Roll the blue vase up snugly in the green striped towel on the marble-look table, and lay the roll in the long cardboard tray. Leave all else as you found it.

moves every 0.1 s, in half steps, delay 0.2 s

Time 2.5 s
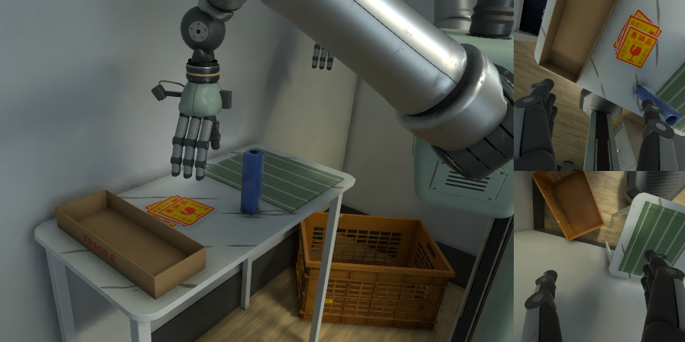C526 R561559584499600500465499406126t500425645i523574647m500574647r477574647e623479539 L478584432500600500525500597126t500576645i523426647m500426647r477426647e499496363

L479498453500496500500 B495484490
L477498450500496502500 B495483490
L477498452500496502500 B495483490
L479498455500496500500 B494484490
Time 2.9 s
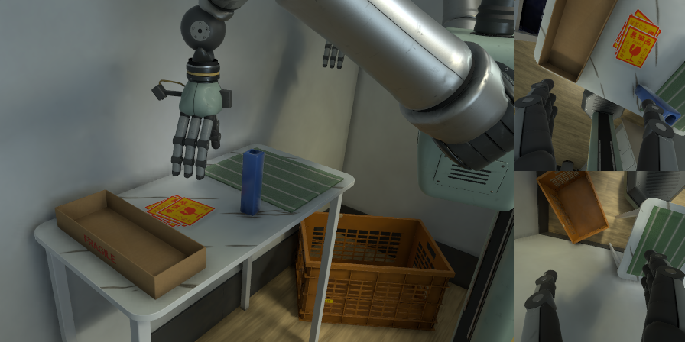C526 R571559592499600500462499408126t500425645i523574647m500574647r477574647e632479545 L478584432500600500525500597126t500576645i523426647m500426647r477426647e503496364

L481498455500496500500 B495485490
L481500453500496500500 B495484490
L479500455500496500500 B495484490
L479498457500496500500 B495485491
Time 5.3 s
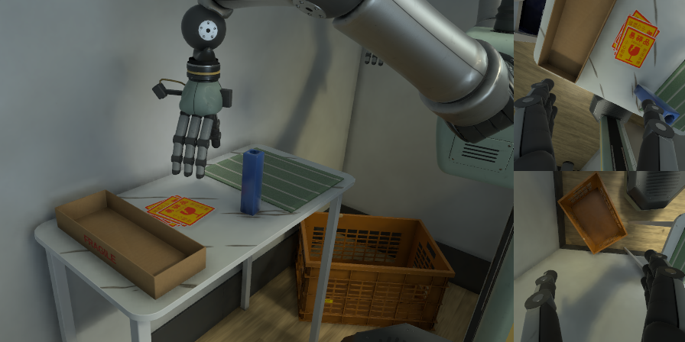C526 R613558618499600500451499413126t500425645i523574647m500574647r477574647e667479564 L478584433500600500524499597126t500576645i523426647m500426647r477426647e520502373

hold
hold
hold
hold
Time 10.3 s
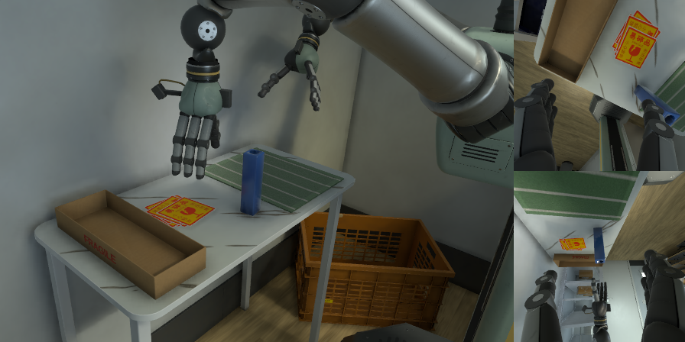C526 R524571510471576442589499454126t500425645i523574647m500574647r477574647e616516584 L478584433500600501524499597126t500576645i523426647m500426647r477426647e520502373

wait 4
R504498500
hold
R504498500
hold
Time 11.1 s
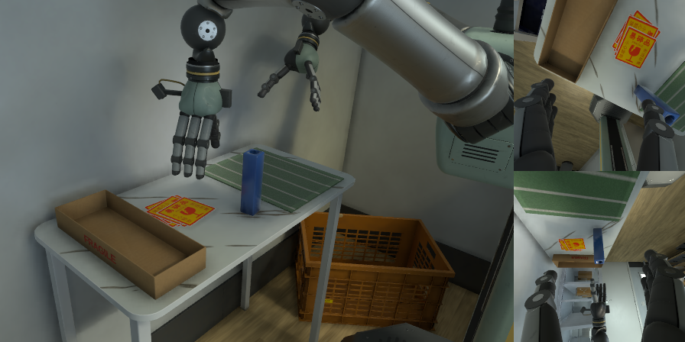C526 R525571510471577443589499454126t500425645i523574647m500574647r477574647e616515583 L478584433500600501524499597126t500576645i523426647m500426647r477426647e520502373

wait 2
Li500494498r500494498
Li500485492r500485492
Li500484491r500484491
Li500478485r500478485
hold
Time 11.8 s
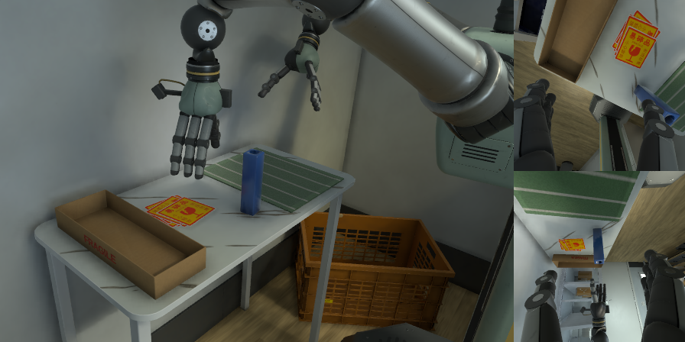C526 R525571510471577443589499454126t500425645i523574647m500574647r477574647e616515584 L478584433500600501524499597126t500576645i523415641m500426647r477415641e520502373

Li500489492r500489492
Li500496497
Li500498498r500498498
R502500498500500502500t500502500i500498500m500498500r500498500 L502498500500498500500t500498500m500502500
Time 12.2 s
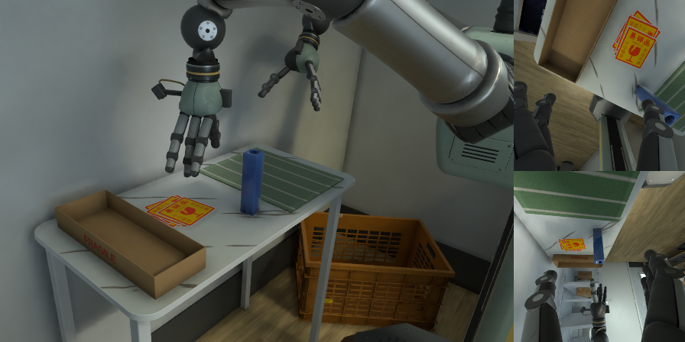C526 R525571510471577443589499454126t500425645i523574647m500574647r477574647e616515584 L478584433500600501524499597126t500576645i523398630m500426647r477398630e520502373

R500510494496500504500t500504502i500498501m500498501r500498501 L504498504500492500500t500497501i500499500m500505502e501490510
R499520490492500505500t500511504i500494502m500494502r500494502 L503498508502482500500t500489504i500502502m500518505r500502502e503484512
R495532486486500507500t500502500i500498500m500498500r500498500 L505498512502472498500t500498500i500499500m500502500r500499500e499490512
R493540482481500509500t500503498i500495499m500495499r500495499 L505498514502466498500t500496499m500502498
R491544481479500511500t500504498i500494499m500494499r500494499 L505500516502464498500t500495498i500499499m500500497
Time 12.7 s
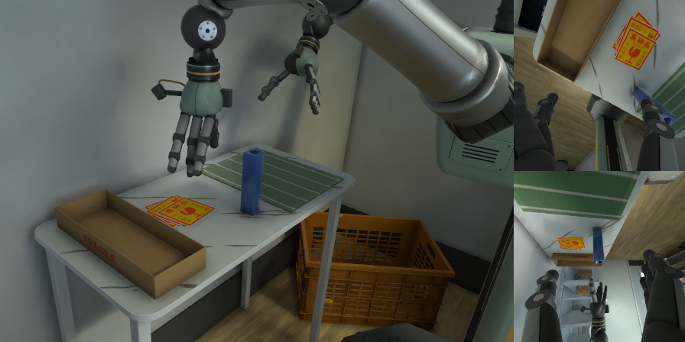C526 R524575508469573439589500454122t500430647i523570648m500570648r477570648e617520585 L478584434501600501515499599117t500571647i523398630m500436650r477398630e520500374

R491544479479500513500t500508498i500491499m500491499r500491499 L505498516502464498500t500492498m500506498
R493544478481500511500t500509499i500490499m500490499r500490499 L507498516502464498500t500491499m500509499
R493544478479500511500t500508499i500491499m500491499r500491499 L507498516504462498500t500491499m500510499
R491544477479500511500t500507500i500496500m500496500r500496500 L507498516504462498500t500492500m500511500
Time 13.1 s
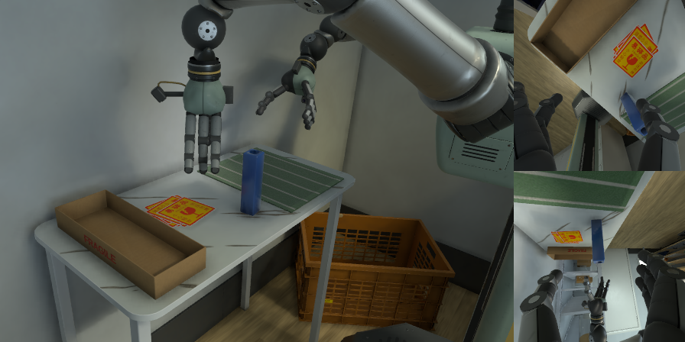C526 R521584504464561429589500454108t500436645i523561647m500561647r477561647e617533588 L479584437502600503488497599107t500564645i523398629m500439647r477397629e519501376

R491544479481500511500t500506500i500495500m500495500r500495500 L505500514502464498500t500493500m500511500
R491542477483500509500t500507500i500494500m500494500r500494500 L505502514502464498500t500494500m500511500
R489538477485500509500t500508500 L505502516502464498500t500493500m500512500
R490536473487500507500t500508500i500495500m500495500r500495500 L507504516504464498500t500492500m500512500
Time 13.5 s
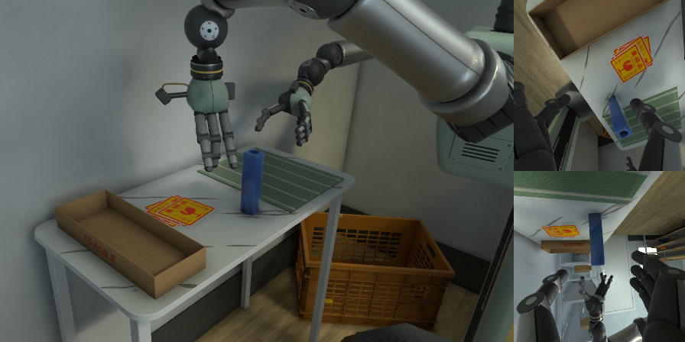C526 R519593499460549422589500455094t500443645i523555647m500555647r477555647e617543589 L480584441502600505463496593088t500556645i523398629m500450646r477397629e518503376

R490534473488502505500t500507499i500494500m500494500r500494500 L507508516504464498500t500491500m500512500e496506506
R490534473490502505500t500499500i500497500m500497500r500497500e477532486 L507512514502462496500t500491500m500512500
R490530475494500504500t500506500i500494500m500494500r500494500e479526487 L505512514502466496500t500491500m500512500
R491522479496500504500t500497500i500498500m500498500r500498500e479522487 L505510512502472498500t500492500m500510500
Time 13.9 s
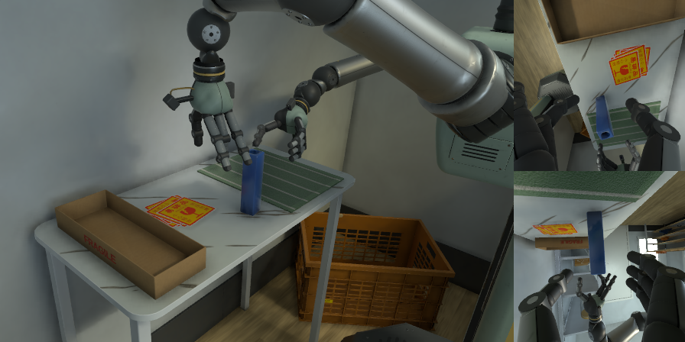C526 R516602494458539418589500454080t500451645i523548646m500548646r477548646e614553587 L480586444502600508439494579067t500549645i523398629m500464646r477397629e517504376

R495514484t500501500i500498500m500498500r500498500e489518491 L505506508502480500500t500491500m500505500
R498506494t500501500i500498500m500498500r500498500e494508496 Lt500490500m500503500
Rt500513499i500493500m500493500r500493500 L502498500500498500500t500488500
Rt500501500i500500501m500500501r500500501 Lt500488500
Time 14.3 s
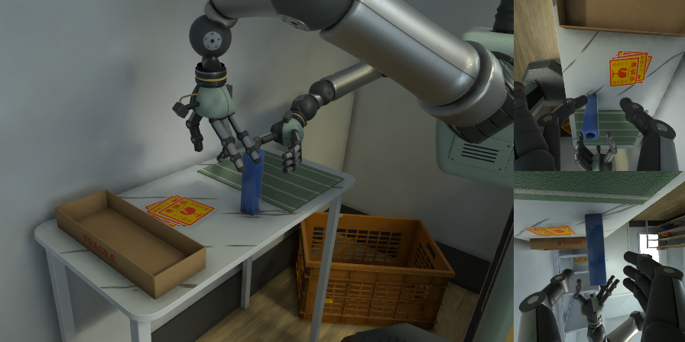C526 R514607489457535417589501454075t500451645i523544646m500544646r477544646e611557585 L481588447502599510423495564046t500540645i523398629m500475646r477397629e516506377

Rt500501500i500502500m500502500r500502500 Lt500494498i500502502m500511497r500502501
Rt500497500 Lt500486495i500505504m500524491r500504504
Lt500498500i500499500m500499501r500500499
L504498500t500499501m500491503
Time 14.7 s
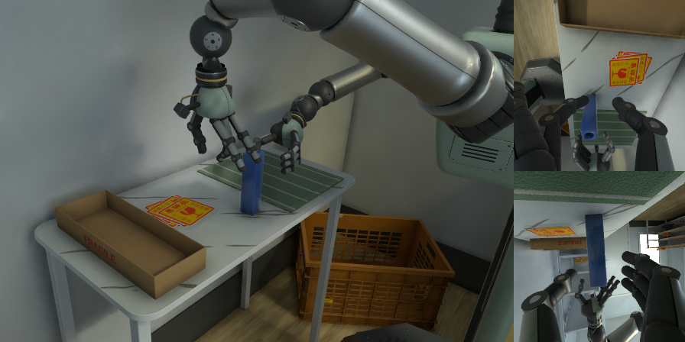C526 R514607489457535417589501454070t500455645i523543647m500543647r477543647e610557584 L481588447502599510422495563028t500527645i523398630m500482645r477399630e516506377

L504496500
L504496498r500498499
Lr500500501
Lr500500501
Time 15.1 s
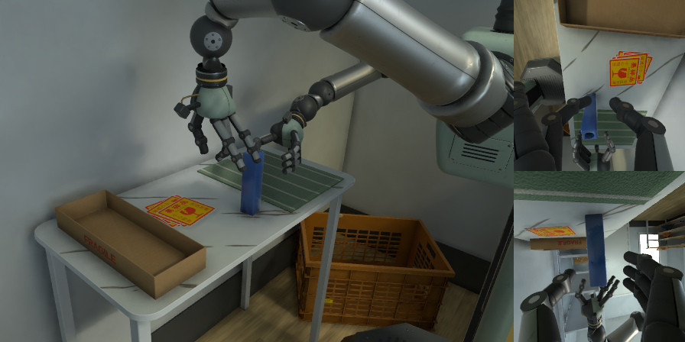C526 R514607489457535417589501454072t500455645i523544646m500544646r477544646e610557584 L481588447502599510422495563028t500525645i523398629m500479646r477398629e516506377

Ri500499500m500499500r500499500
R493504487t500501500
R480514467t500507500i500496500m500496500r500496500 Lr500499499
R473520454t500502500i500498500m500498500r500498500
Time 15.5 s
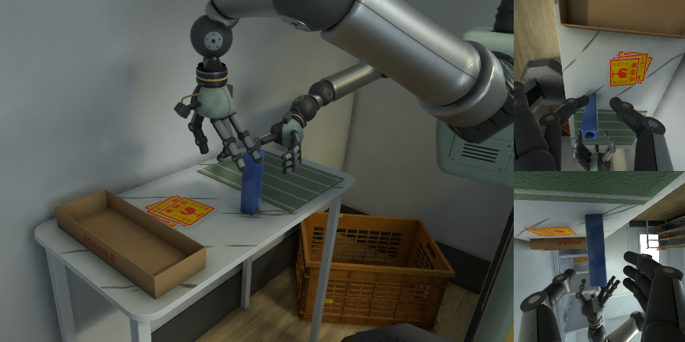C526 R514607489457535417589501454072t500455645i523544646m500544646r477544646e610557584 L481588447502599510422495563030t500525645i523397629m500477647r477398630e516506377

R473520454t500504500i500495500m500495500r500495500
R477518456500502500500t500505500i500495500m500495500r500495500
R482514463i500495500m500495500r500495500
R486510469t500505500i500495500m500495500r500495500
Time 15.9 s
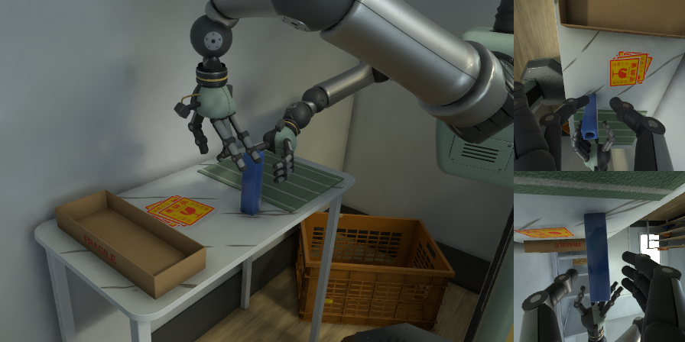C526 R508611480457535417589501454066t500458645i523541646m500541646r477541646e603561579 L481588447502599510422495563030t500525645i523397629m500477647r477399630e516506377

R492508475t500505500i500495500m500495500r500495500
R495506486t500506499i500497500m500497500r500497500
Rt500501500i500499500m500499500r500499500
R502498500t500504500i500498500m500498500r500498500
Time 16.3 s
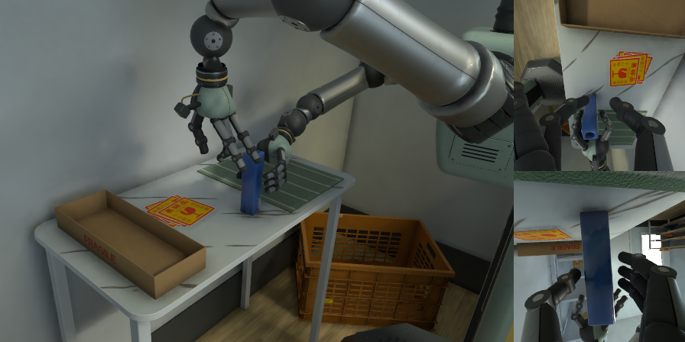C526 R505614473456535417589501454055t500463645i523535646m500535646r477535646e597564574 L481588447502599510422495563030t500525645i523397629m500477647r477399630e516506377

Rt500502500
Rt500505500i500495500m500495500r500495500
Rt500505500i500495500m500495500r500495500
Rt500505500i500495500m500495500r500495500
Rt500505500i500495500m500495500r500495500
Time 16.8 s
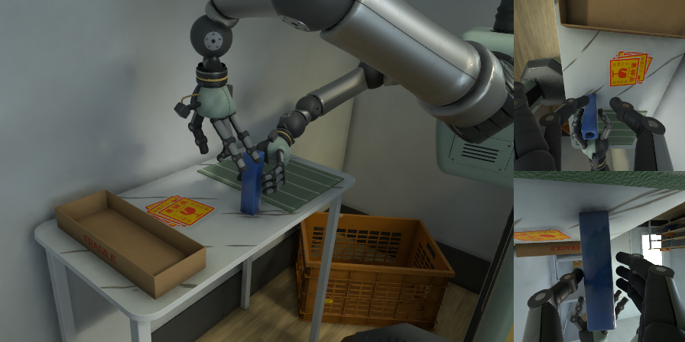C526 R504615473456535417589501454047t500467645i523532647m500532647r477532647e597565574 L481588447502599510422495563030t500525645i523397629m500477647r477399630e516506377

Rt500499500i500495500m500495500r500495500
Ri500495500m500495500r500495500
Ri500501500m500500499r500495500
Ri500501500m500501500r500495500
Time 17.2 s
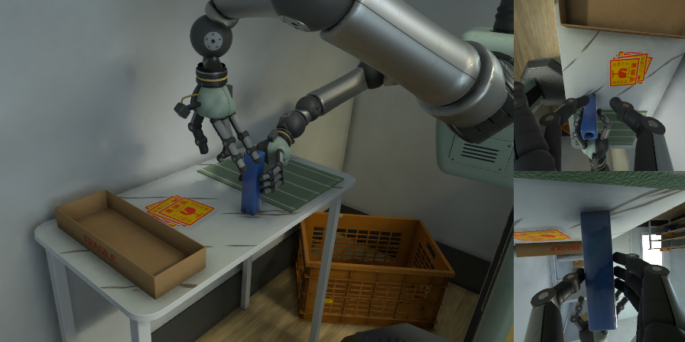C526 R504615473456535417589501454038t500470645i523527647m500526647r477526647e597565574 L481588447502599510422495563030t500525645i523397629m500477647r477399630e516506377

Rt500506498i500497499m500497499r500498499
Rt500515496i500492498m500492499r500495498
Rt500522493i500488497m500488497r500491497
Rt500522493r500489497
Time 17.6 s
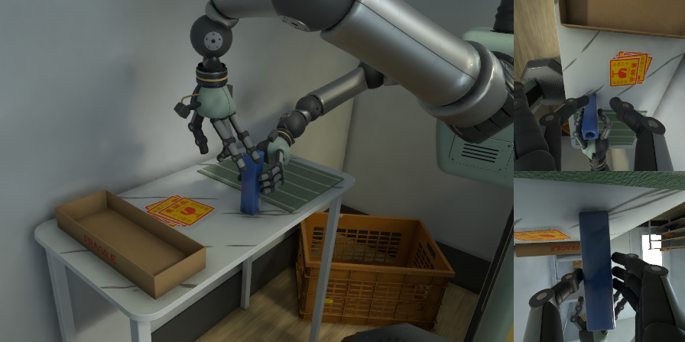C526 R504615473456535417589501454038t500470645i523525646m500525646r477524647e597565574 L481588447502599510422495563030t500525645i523397629m500477647r477399630e516506377

Ri500488497m500489497r500489497
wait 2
R502490500
R502482500
R502464500
R504454500e498474506
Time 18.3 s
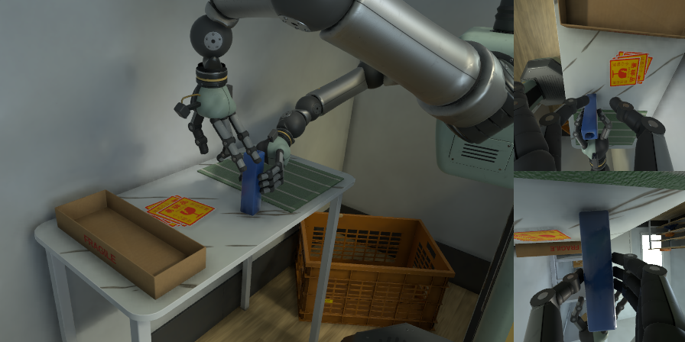C526 R504614473456535417589500454035t500472644i523524646m500524646r477524646e597564574 L481588447502599510422495563030t500525645i523397629m500477647r477399630e516506377

R504466502
hold
hold
hold
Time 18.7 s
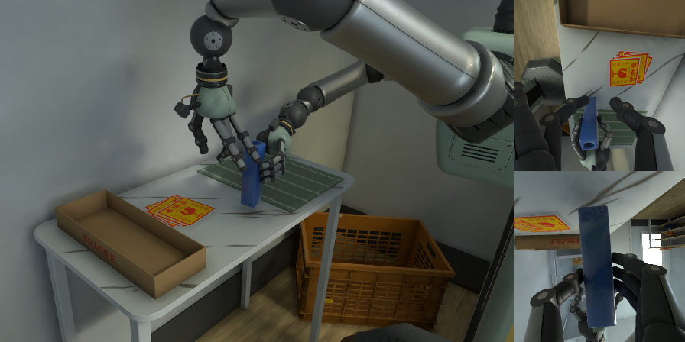C526 R504607473456535417589501454035t500472644i523524646m500524646r477524646e597560575 L481588447502599510422495563030t500525645i523397629m500477647r477399630e516506376

R509492513513500493500
R518488525525502484500
R520484533529504482500
R522490532529504482500
